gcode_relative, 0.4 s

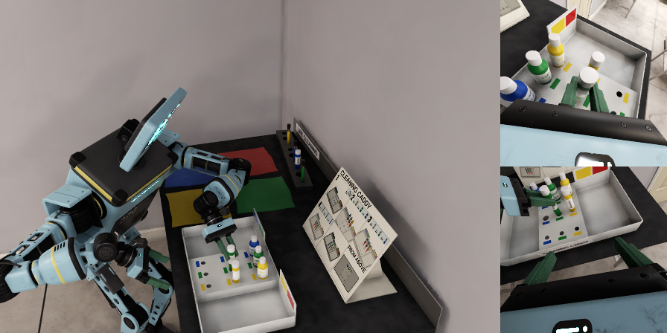R 468 -272 153, 61 48 -64, 62 -78 0, 110. L 587 -62 106, 72 -39 -57, -48 -88 0, 23. Base. Camera 1242 -1085 1216, -42 74 -53, 88 48 -2

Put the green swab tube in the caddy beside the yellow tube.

T2 G91 G1 X0.0 Y-0.2 Z-17.5 A0.0 B0.0 C0.0 S15.1
